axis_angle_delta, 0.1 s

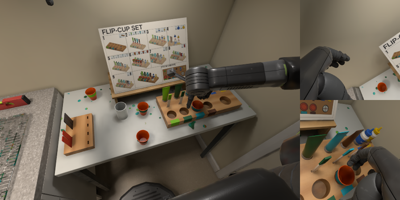R 392 -329 135, -1 0 -100, 57 -82 -1, 69, tips 15 5 125, 24 89 125, 6 89 125, -10 40 65, -21 40 59. L 581 91 514, 0 0 -100, -100 0 0, 96, tips 15 12 123, 21 -106 124, 4 -106 125, -13 -107 122, -28 -104 102. Base. Head -17 50. Camera 69 -25 618, 61 -19 -77, -29 -96 0

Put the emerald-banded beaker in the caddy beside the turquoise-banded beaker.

right position: -0.9 6.0 0.0; rotation: 0.02 0.03 1.00 2.5; gripper: 7.0; thumb: 0.0 0.0 0.0; index: 0.0 0.0 0.0; middle: 0.0 0.0 0.0; ring: 0.0 0.0 0.0; little: 0.0 0.0 -0.1
left position: 0.1 0.1 -0.1; rotation: 0.01 0.98 0.20 0.1
head: 0.0 -0.1
